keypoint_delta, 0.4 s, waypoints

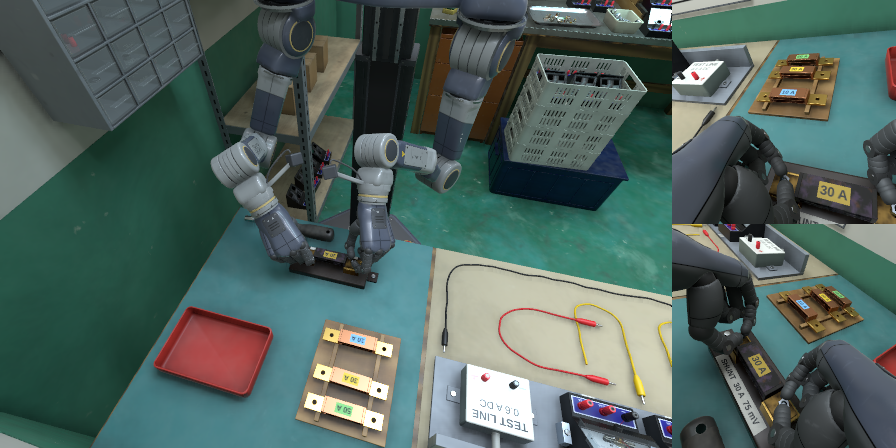R -62 594 416, 35 93 14, 38 0 -93, 0, tips 18 35 106, 18 56 108, 7 44 64, -10 40 57, -22 41 52. L 31 593 389, -35 93 -14, -35 0 94, 0, tips 18 -36 106, 18 -56 108, 7 -43 64, -9 -41 58, -22 -41 52. Base. Camera 633, 0 77 64, 100 0 0

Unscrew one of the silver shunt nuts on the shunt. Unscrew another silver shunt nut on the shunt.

R498500508506501490500501479t500498500i500502500m500500500r500500501l500500500 L501500492500501524494501513t500502500i500498500m500500501r500500501l500500500 B500500500
